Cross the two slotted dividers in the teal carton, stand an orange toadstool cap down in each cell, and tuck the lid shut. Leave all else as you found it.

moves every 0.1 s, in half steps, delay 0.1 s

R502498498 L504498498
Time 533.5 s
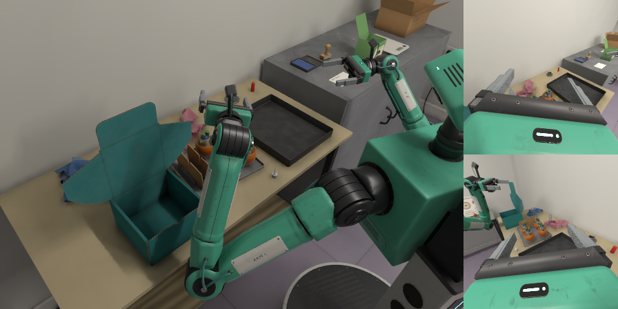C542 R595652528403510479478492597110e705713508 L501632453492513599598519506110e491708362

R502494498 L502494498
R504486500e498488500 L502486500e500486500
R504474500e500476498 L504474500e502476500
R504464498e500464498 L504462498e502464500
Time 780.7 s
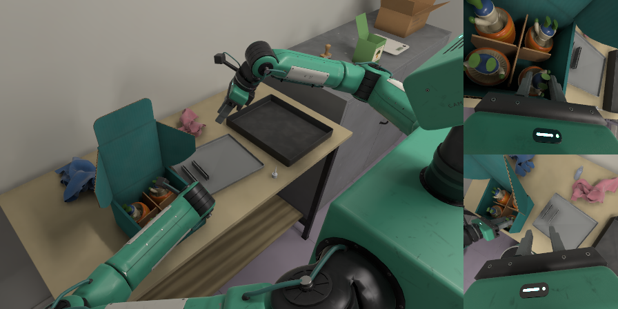C542 R497652455453588503511503599035e610629475 L474702416477577559564466569036e439649303

hold
hold
L503500500500500500510
L503500500500500500504
hold
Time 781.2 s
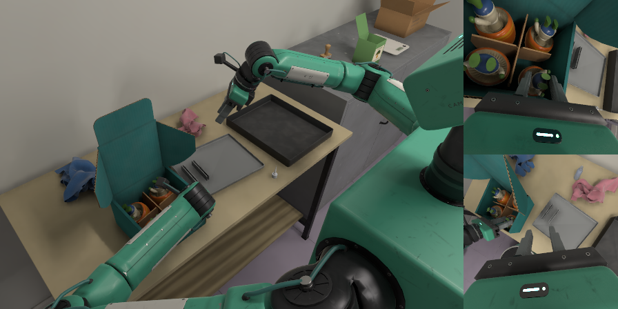C542 R497652455453588503511503599035e610629475 L474702416477577559564466569040e440650303

hold
L501498499500500500505
hold
hold
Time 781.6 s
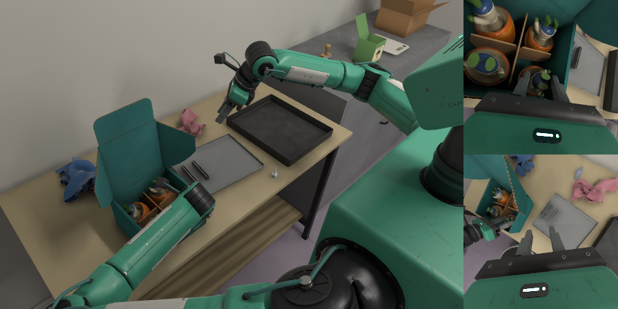C542 R497652455453588503511503599035e610629475 L474702416477577559564466569045e440650303

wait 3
L501488493
L501480490
L500476489
L500474489
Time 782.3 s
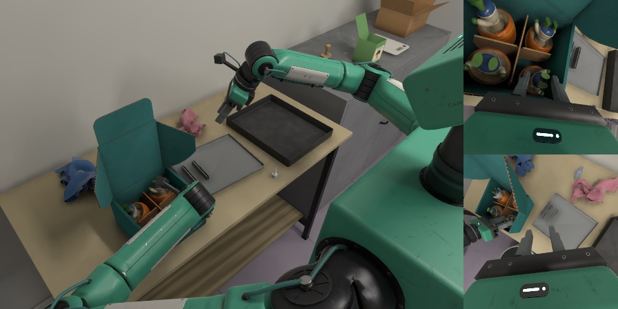C542 R497652455453588503511503599035e610629475 L474700415477577559564466569045e439648302

L494468489
L489466491500502500497
L490472496497514503500
L490482499494526506500
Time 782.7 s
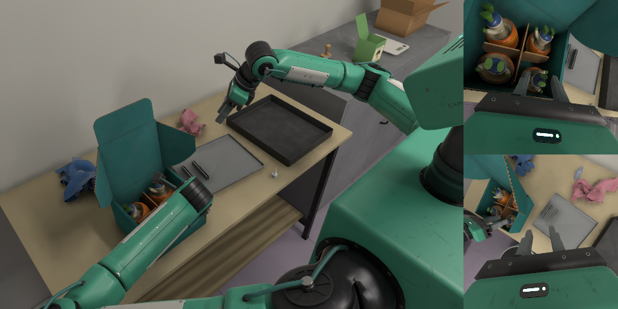C542 R497652455453588503511503599035e610629475 L472693413478577560565466568042e437644299

L490490501491532508500e487462496
L492494503490534507496
L490494501490534507500
L489494500490534507496
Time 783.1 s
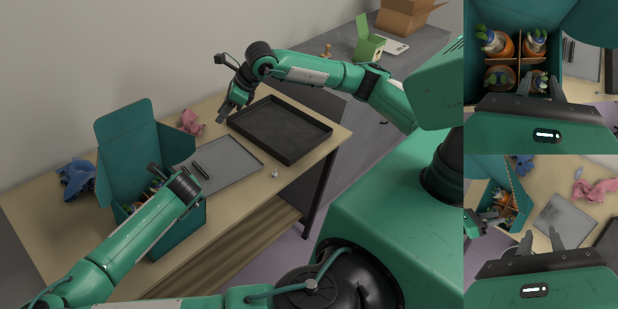C542 R497652455453588503511503599035e610629475 L470692413488580558582475552038e435637298

L490494501489534508500
L490494501489536508500
L492494503491536508500
L492496503491534508496e496472513
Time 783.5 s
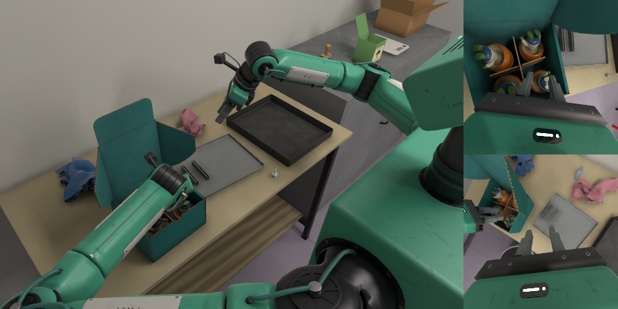C542 R497652455453588503511503599035e610629475 L467691414497584554594484530034e434631298

L492496503490534507500
L490496504489536508496
L490498504489536508500
L489498506491534508497
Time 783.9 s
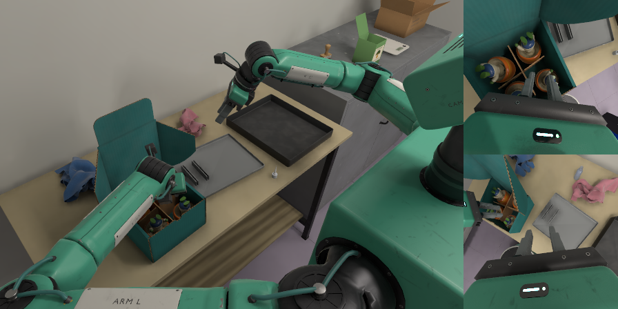C542 R497652455453588503511503599035e610629475 L465691415506588546600491505026e433626302

L490500507491534508500
L491500506490534507497
L490500507489536508500
L490502507490536510497
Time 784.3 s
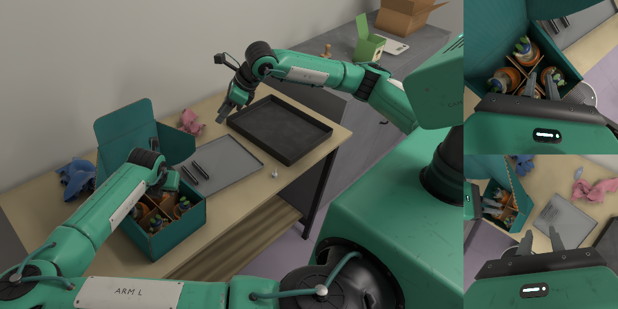C542 R497652455453588503511503599035e610629475 L462691416512592538598496479020e433624307

L491502508491534508500
L490502507491534508497
L491502506491534508500
L493506504490534507500
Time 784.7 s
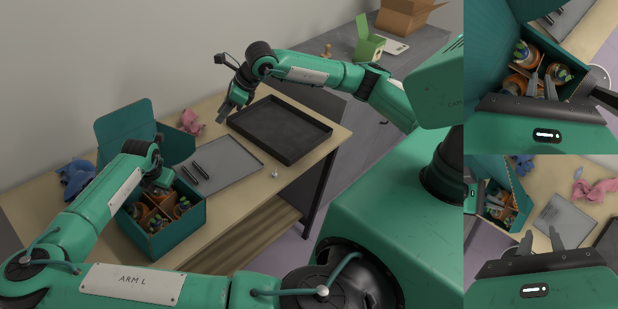C542 R497652455453588503511503599035e610629475 L459692418514595528589500454014e434623313

L493514504493524507500e507498535
L493522504496514504500
L496528501
L499530499
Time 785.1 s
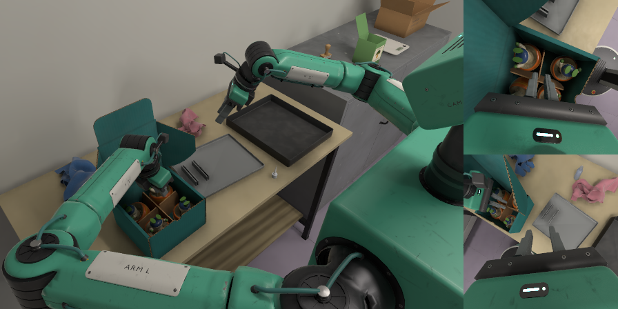C542 R497652455453588503511503599035e610629475 L458696420515597520580501440014e435624317

L500518497
hold
L501498499
hold
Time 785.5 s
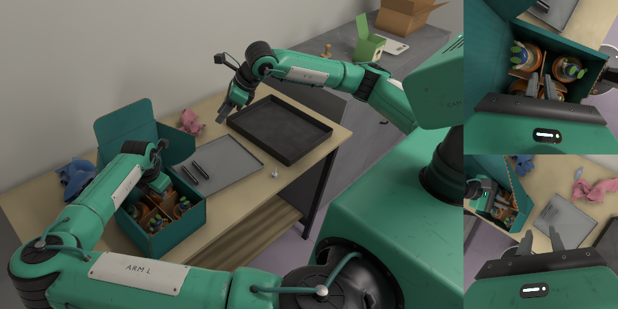C542 R497652455453588503511503599035e610629475 L457700419514597521580501440014e435625317

hold
L503506497
L501514496501502501500
L501518496
L501518496
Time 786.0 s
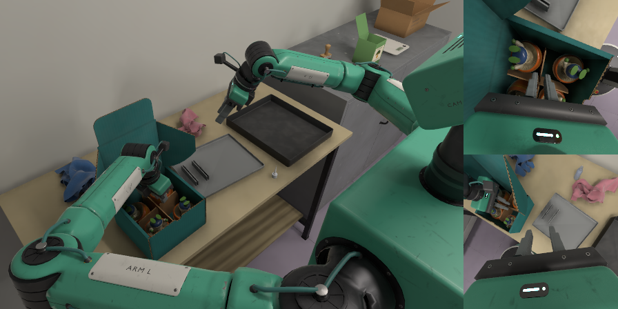C542 R497652455453588503511503599035e610629475 L457703419514597521580501440014e436627317

L501518496499502501500
L501516496
L501514499500500500500
L501514499
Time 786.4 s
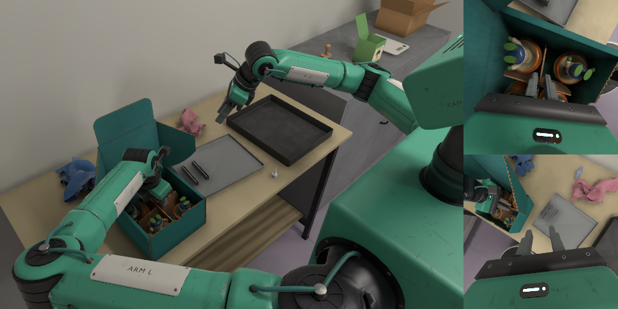C542 R497652455453588503511503599035e610629475 L457707419514597520579501439014e436629318

hold
hold
L501498499500500500496
hold
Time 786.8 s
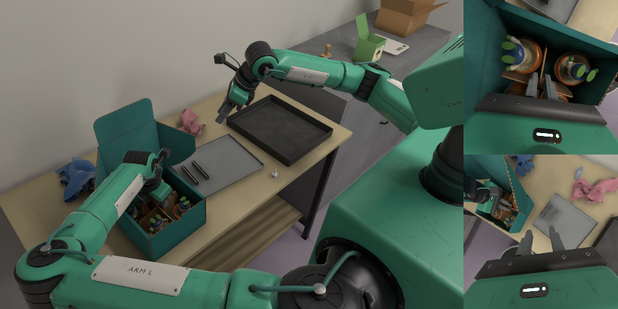C542 R497652455453588503511503599035e610629475 L457708419514597520579501439011e436629318

L501498499500500500497
hold
L501498499501500501497
hold
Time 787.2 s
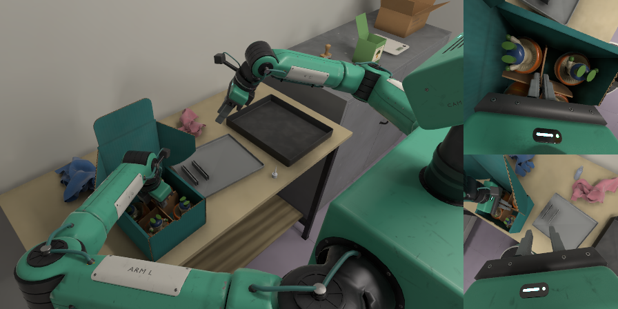C542 R497652455453588503511503599035e610629475 L457708419514597521579502439002e436629318

L501498499500500500500
hold
hold
hold
L503498497500502500500
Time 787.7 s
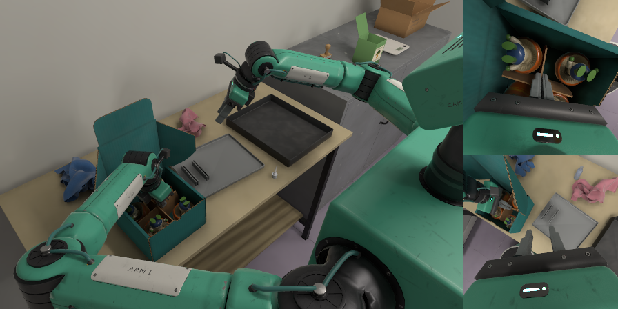C542 R497652455453588503511503599035e610629475 L457708419514597521579501439002e436629318

L503498497500504500500
L504498496500508500500
L506498494500510500500
L506498494500510500500
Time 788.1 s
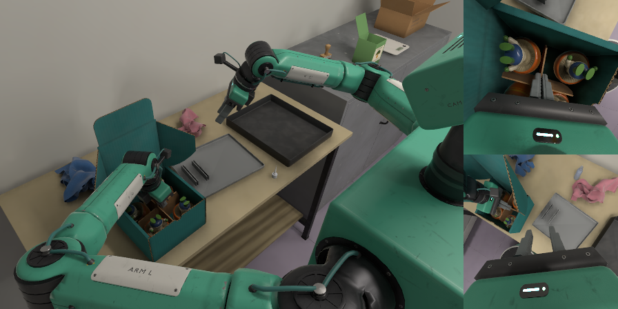C542 R497652455453588503511503599035e610629475 L458708418515597520576501435002e436629317

L504498496500510500500
L504498496500512500500
L507498496500510500500
L507498496500508500500
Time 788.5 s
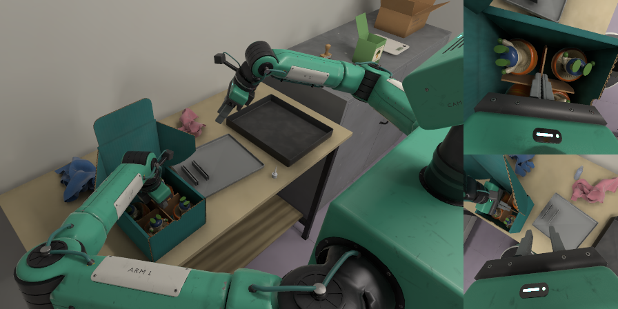C542 R497652455453588503511503599035e610629475 L459708417517597518571501429002e436630317

L504498496500506500500
hold
hold
hold
L501498499500500500511
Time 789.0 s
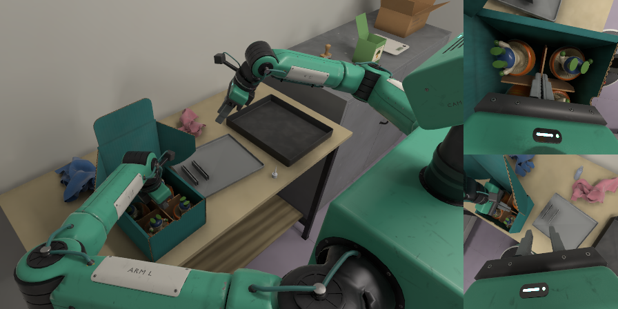C542 R497652455453588503511503599035e610629475 L459708417517597518569501427002e436630317

hold
hold
hold
L501492499
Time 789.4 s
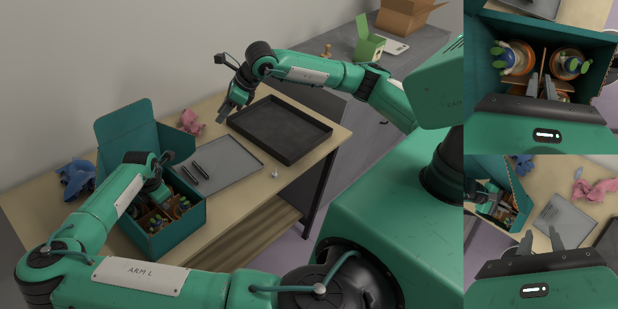C542 R497652455453588503511503599035e610629475 L459708417517597518569501427013e436630317

L501478499
L501466499500502503500
L499460499499502507500
L493456496496502510500
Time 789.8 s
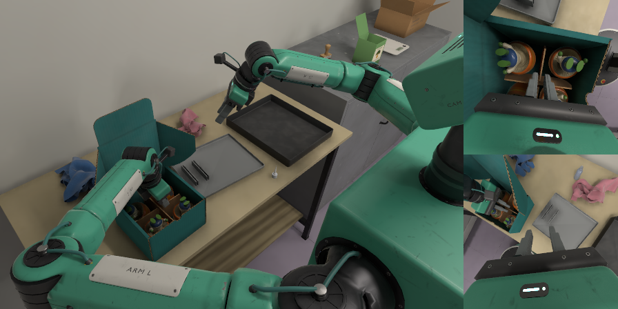C542 R497652455453588503511503599035e610629475 L459702417515597517568502427013e435626317

L487452493493504513500
L477458489490508518511e500462517
L463474480489510525500e500462514
L452486474487510530514
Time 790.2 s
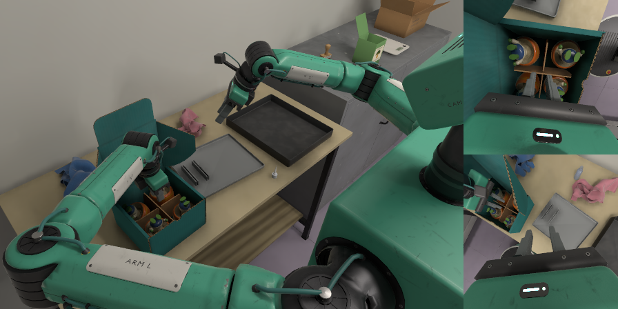C542 R497652455453588503511503599035e610629475 L453694415502599510564507423024e435618319

L446492471486508528500
L449496474489508525505
L456500479490508521500
L463502483493504516500
